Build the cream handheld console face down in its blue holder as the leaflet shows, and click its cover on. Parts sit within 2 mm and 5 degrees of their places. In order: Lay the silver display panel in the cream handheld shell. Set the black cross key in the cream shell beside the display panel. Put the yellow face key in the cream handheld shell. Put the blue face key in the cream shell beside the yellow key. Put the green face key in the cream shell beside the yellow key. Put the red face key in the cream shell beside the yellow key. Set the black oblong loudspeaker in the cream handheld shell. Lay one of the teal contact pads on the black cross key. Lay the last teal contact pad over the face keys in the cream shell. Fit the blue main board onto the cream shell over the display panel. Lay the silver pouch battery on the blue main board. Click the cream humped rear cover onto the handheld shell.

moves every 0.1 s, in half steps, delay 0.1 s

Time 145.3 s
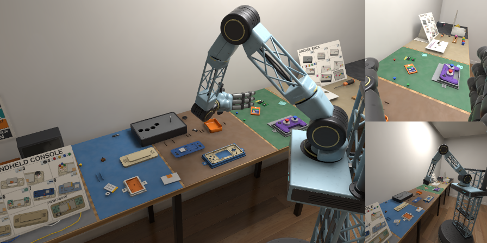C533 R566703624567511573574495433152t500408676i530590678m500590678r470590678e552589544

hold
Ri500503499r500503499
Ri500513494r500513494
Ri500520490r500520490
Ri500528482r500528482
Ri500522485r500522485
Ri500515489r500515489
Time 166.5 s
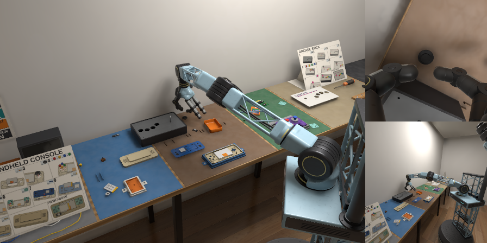C533 R497765687499600500585501447022t500476658i530625657m500521660r470625657e543678582

hold
R500520500
R500540500
R500546500501500498500
R500536500e488524497
R499526497e491518500
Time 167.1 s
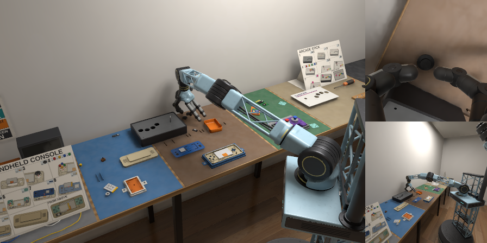C533 R497771688500600500584500447022t500476658i530625657m500521660r470625657e542681583

R500520500e496512500
R500508500
hold
hold
hold
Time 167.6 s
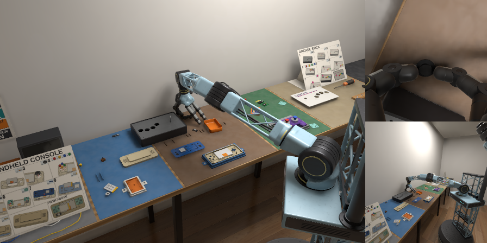C533 R497775687500600500584500446022t500476658i530625657m500521660r470625657e541684583

Rt500502500m500499500
Rt500506500m500496500
hold
Rm500496500
Rt500503500m500496500
Rt500503500m500496500
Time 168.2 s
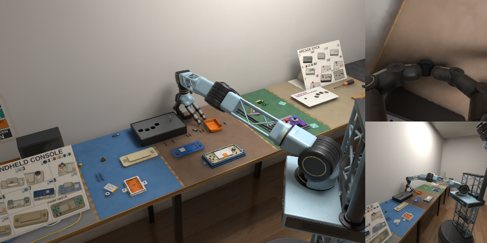C533 R497775687500600500584500447013t500481658i530625657m500517660r470625657e541684583

Rt500499500m500500501
Rt500500498i500497502m500497498r500497502
Rt500501498i500493506m500496497r500493506
R500498500t500503498i500493506m500494497r500493506
R500492500i500492506m500495498r500492506
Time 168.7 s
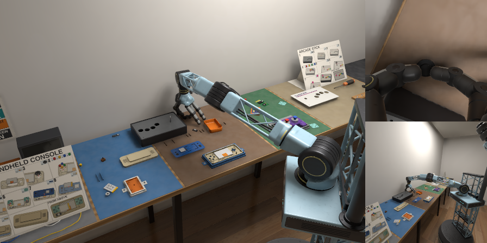C533 R497775687500600500585500447012t500481658i530621660m500516659r470621660e541684583

R500484500i500492506r500492506
R500478500i500492506r500492506
R500470500i500492505r500492505
R500464500i500492505r500492505
R501474498
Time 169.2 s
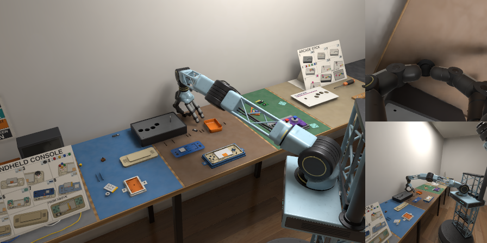C533 R497769687500600500585500447012t500481658i530607670m500516660r470607670e541681582

Ri500494503r500494503
hold
Ri500495502r500495502
R503494499
R514474485503498504500
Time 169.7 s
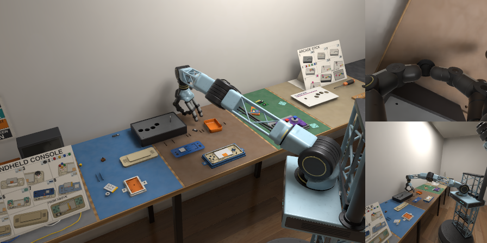C533 R497768687500600500585500447012t500481658i530601673m500516660r470601673e541680582

R524452469508496506500
R528442456515496510500
R529454458519498511500
R530464461519498511500
R530462461519498511500
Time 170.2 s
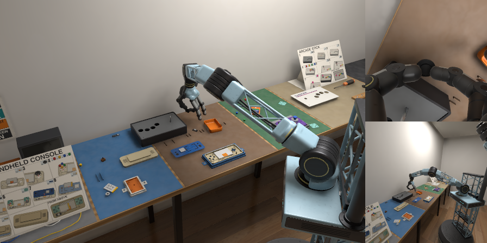C533 R503758679491599511585513449012t500481658i530600673m500516660r470600673e539660567

R532462456521496512500
R539464446523496513500e520408416
R545464439524494514500e525410415
R549468430521494512500
R562476417514494507500
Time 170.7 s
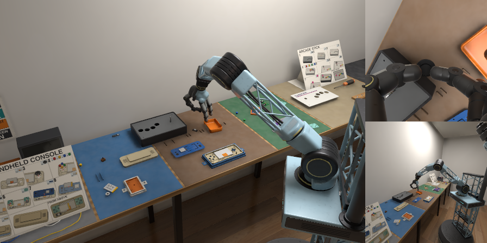C533 R513748666477593530584534458012t500481658i530600673m500516660r470600673e544635546

R573484404508494502500
R576492397502492496500
R574498396495492491500
R576500397493492488500
R576498397491492487500
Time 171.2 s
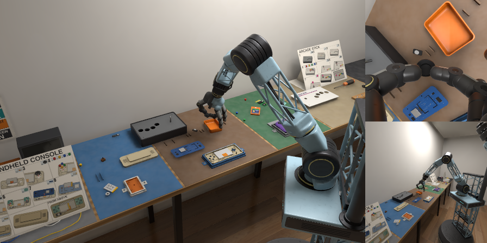C533 R534746639476592532587534466012t500481658i530600673m500516660r470600673e564610528

R577500395490492489500
R575506399488492488500
R572522401484492483500e515484456
R567540406477492478500e480506468
R563560415467494471500
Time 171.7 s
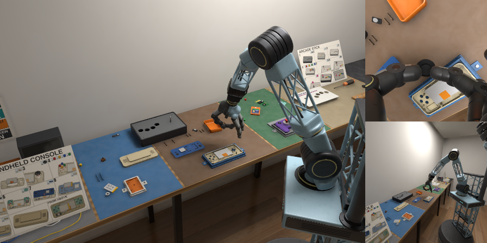C533 R554750612486597520593520470012t500481658i530600673m500516660r470600673e573602516

R556572429463494471500
R540574448473496478500
R525564467486498489500
R514536485494500495500
hold
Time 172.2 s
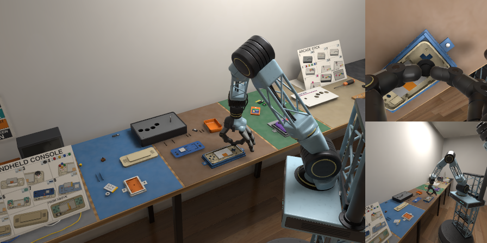C533 R563766599500600502596500471012t500481658i530600673m500516660r470600673e561610520

hold
hold
hold
R497516501499500502500
R496530500
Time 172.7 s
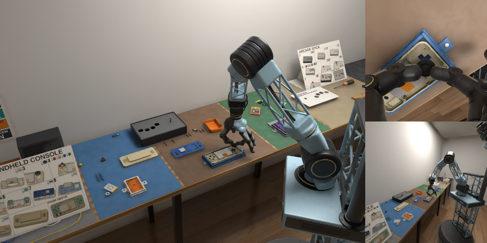C533 R564766599501600501596500471012t500481658i530600673m500516660r470600673e559611521

R496532500499500502500
R498520499
R500508500
hold
hold
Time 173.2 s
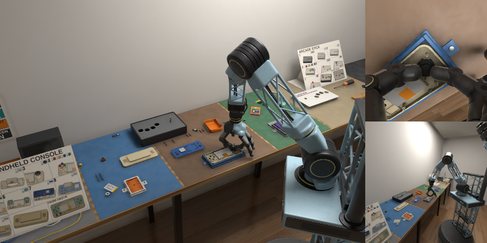C533 R563772599500600501596500471012t500481658i530600673m500516660r470600673e557614525

R500500500
hold
R501502498
hold
R502502501
R502502501
R500504500
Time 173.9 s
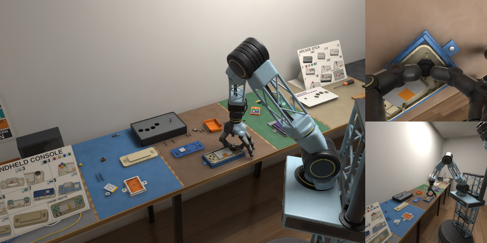C533 R563772599500600501596501471012t500481658i530600673m500516660r470600673e557614525

hold
hold
hold
Rt500502499m500498499
Rt500501500m500499500
Rt500499500m500501500
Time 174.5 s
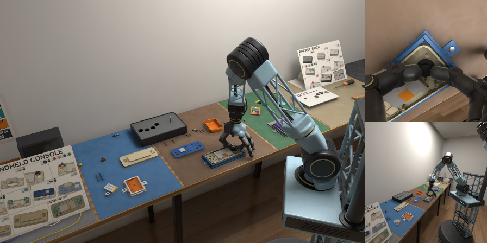C533 R563773599500600501596501471012t500481658i530600673m500516660r470600673e557614526

hold
Rt500498500m500502500
Ri500509495m500502500r500509495
Ri500514492m500502500r500514492
Ri500515491r500515491
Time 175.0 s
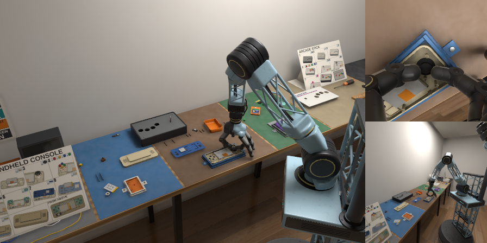C533 R563773599500600501596501471015t500480658i530601673m500518660r470601673e557614526

R500498500i500513491r500513491
R500494500i500511492r500511492
R500486500i500509493r500509493
R500478500i500506495r500506495
R500466500
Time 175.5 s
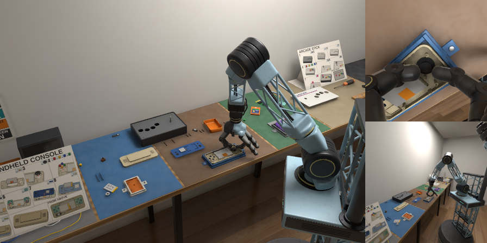C533 R563771599500600501596501471016t500479658i530622659m500519660r470622659e558613524

R500454500
R500456500i500501499r500501499
R500476500
hold
hold
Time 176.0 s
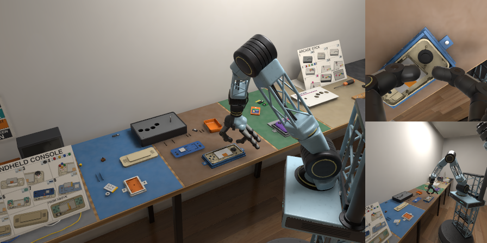C533 R563762599500600501596501471016t500479658i530624657m500519660r470624657e562609519

hold
B504500505
B517500518
B532501534
R494502499 B542502544
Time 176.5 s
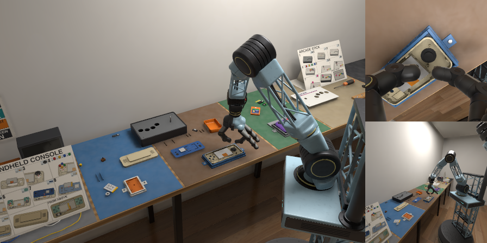C533 R556762598499600501597501474017t500479658i530624657m500519660r470624657e555609517

B541502543
B530501530
B514500512
B503500496
R504498501 B499500483
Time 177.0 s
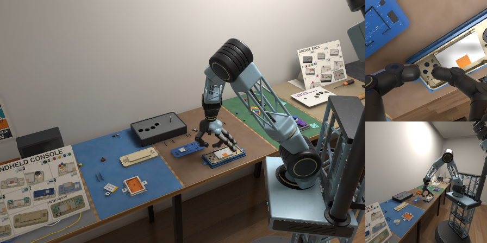C533 R531763591500600501599500485017t500479658i530624657m500519660r470624657e541610512

B499500471
R501500503 B500500460
B500500451
B500500442
B500500435
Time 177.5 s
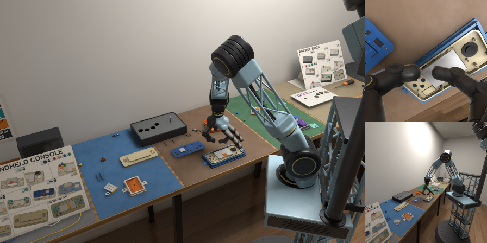C533 R542762601500600501597500474017t500479658i530624657m500519660r470624657e543609521

R502500501 B500500429
R502500501500502500500 B500500425
R502500501 B500500423
B500500424
B500500425
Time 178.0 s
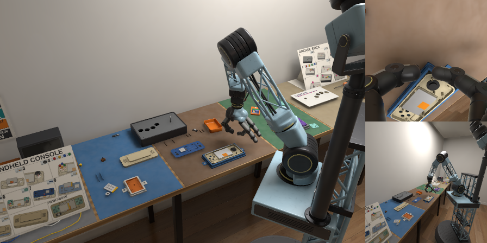C533 R570762620500600501586500449017t500479658i530624657m500519660r470624657e551609543

B500500429
B500500434
B500500441
B500500449
R498500500 B500500459
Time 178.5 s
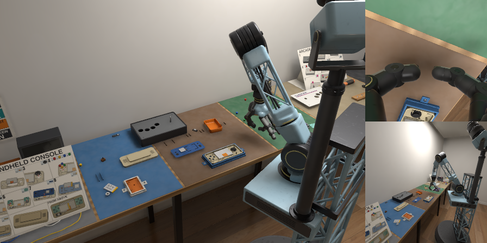C533 R601762631500600501571500430017t500479658i530624657m500519660r470624657e563609561

B500500470
B500500482
hold
R498500498502498500500
hold
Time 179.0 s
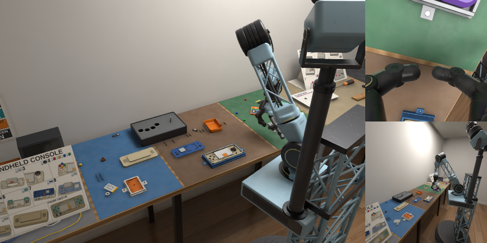C533 R614762633500600501564501423017t500479658i530624657m500519660r470624657e569609567

R500500500500500500500
hold
hold
hold
E503501
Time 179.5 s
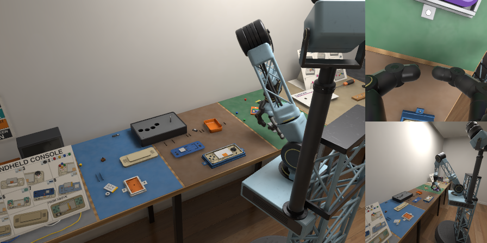C533 R613763633500600501564501423017t500479658i530624657m500519660r470624657e569609567

E522506
E552514
E585523
E606529
E606529
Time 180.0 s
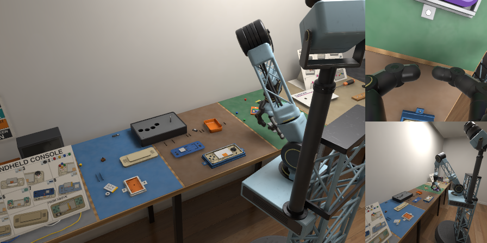C533 R613763633500600501564501424017t500479658i530624657m500519660r470624657e569609567

E585523
hold
hold
hold
hold
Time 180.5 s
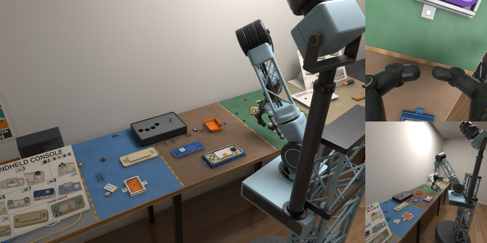C533 R613763633500600501564501424017t500479658i530624657m500519660r470624657e569609567

hold
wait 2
R480474495500496500500t500501500m500499500
R458450491500490500500
R435438487503484499500
R426444484504482500500
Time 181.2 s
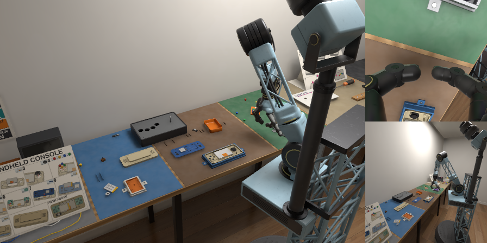C533 R608756631500600501568501427015t500480658i530624657m500518660r470624657e569606561

R413452483504480502500
R395462478502478501500
R381476476500474500500
R373490474502470501500
R373498472505470503500
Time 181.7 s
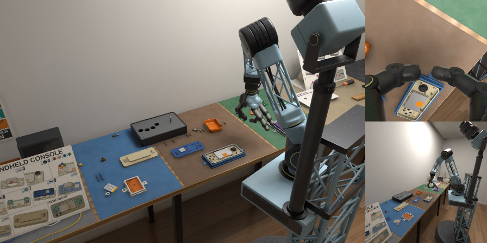C533 R582746626500600504581503442015t500480658i530624657m500518660r470624657e568600540

R373502472507468503500
R373502472510468507500
R376500472513466511500
R377500470516464512500
R376500472518464513500
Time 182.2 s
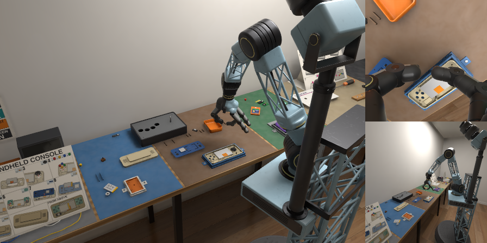C533 R546746617492599513595512472015t500480658i530624657m500518660r470624657e568598527

R373502472518464513500
R377500474516462512500
R376500471513462511500
R375500473512462508500
R374500475511462505500
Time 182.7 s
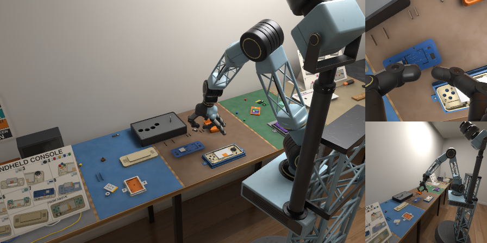C533 R516746611479595521598521504015t500480658i530624657m500518660r470624657e568597525

R374500475510462503500
R375500473510462503500
R375500473509462504500
R376500476509462504500
R375500478509460504500
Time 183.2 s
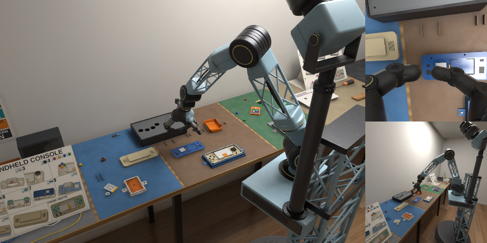C533 R480746602469593520589521541015t500480658i530624657m500518660r470624657e556603524

R374502477509460504500e456528512
R374502477510462507500
R374502475510462507500
R376500476510462507500
R377500479512464508500
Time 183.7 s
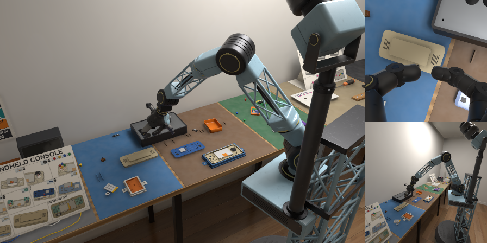C533 R447746595460590516568518571015t500480658i530624657m500518660r470624657e544612527

R375500478512464508500
R374502477512466508500
R375502478512468508500
R375502478512468503500
R374500477510468498500
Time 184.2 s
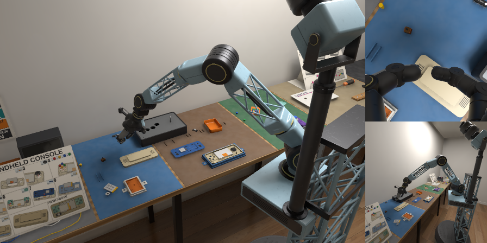C533 R417746588452587512545513588015t500480658i530624657m500518660r470624657e534621530

R374500477508470493500
R379500480508472493500
R383500479509474495500
R382502479512476503500
R378510477514476511500
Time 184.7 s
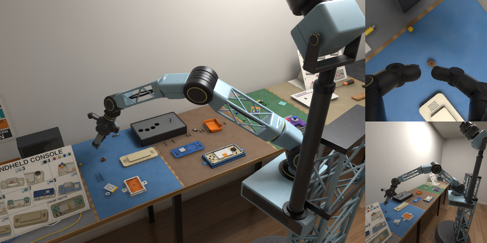C533 R386746581455589507521503598015t500480658i530624657m500518660r470624657e516642530

R382526477514478513500
R396544481513480511500e454608522
R428560488510486507500e465592523
R461560497506492505500e477564516
R486534502
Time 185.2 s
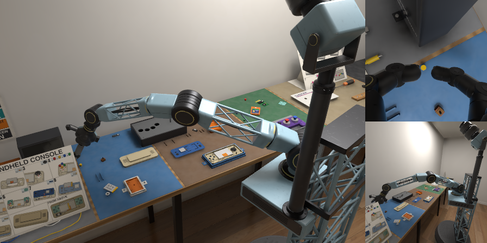C533 R360756575449585508504493600015t500480658i530624657m500518660r470624657e503669533

hold
R503500504
hold
R502510501
R505534503
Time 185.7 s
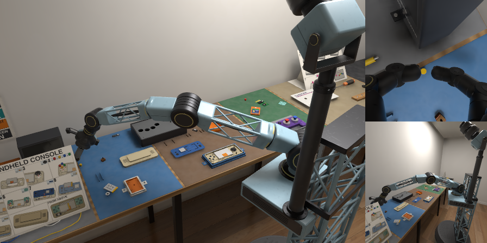C533 R359759576447584508504493600015t500480658i530624657m500518660r470624657e502672534

R509560504
R510570503
R508560502
R504540502
R502526501
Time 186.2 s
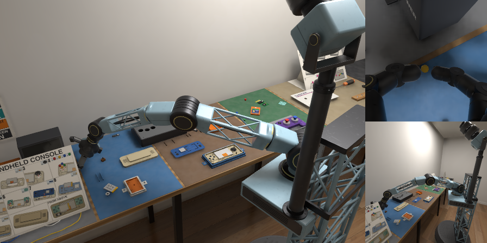C533 R361774576447584508504493600015t500480658i530624657m500518660r470624657e500677535

hold
hold
hold
hold
Rt500502500m500498500
R499496502t500504500m500495500
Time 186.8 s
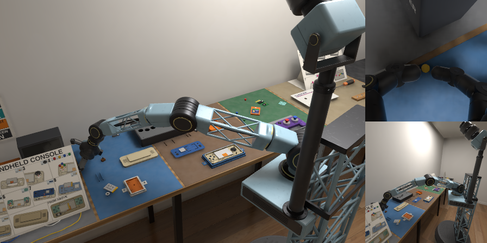C533 R361775576447584508504493600015t500480658i530624657m500518660r470624657e500678535

Rt500504500
Rt500504500m500495500
Rt500504500m500495500
Rt500499500m500499500
Rt500500499i500497503m500497498r500497503
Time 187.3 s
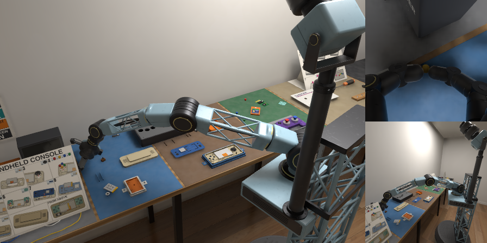C533 R361775576447584508504493600006t500484658i530624657m500513661r470624657e500678535

Ri500495505r500495505
R500496500t500502499i500493506m500496498r500493506
R500492500i500493506m500497499r500493506
R500484500i500496503r500496503
R502478501i500496503r500496503
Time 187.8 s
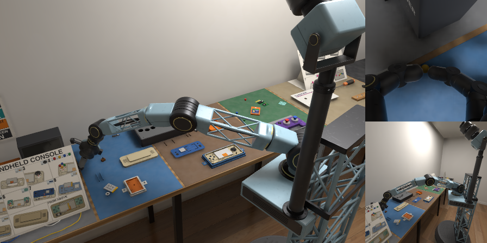C533 R361774576447584508504493600006t500483658i530618663m500512660r470618663e500678535

R502470501
R502466501i500497502r500497502
R500476500
Ri500497502r500497502
R500500500
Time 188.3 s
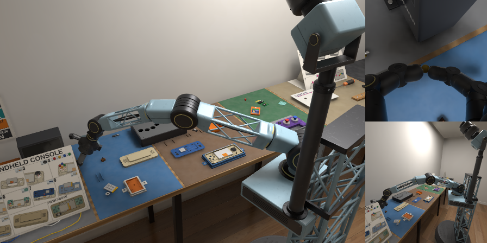C533 R361768576447584508504493600006t500483658i530613666m500513660r470613666e501674535

hold
hold
hold
R521474501504490497500
R546448502510480494500
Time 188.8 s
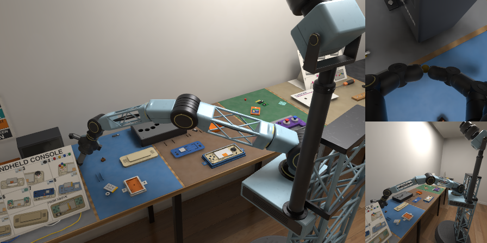C533 R361768576447585508503493600006t500483658i530612667m500513660r470612667e502672535

R576426503517468488500
R598432500520460481500
R615452502523452475500
R623472502525448476500
R613490501527450486500
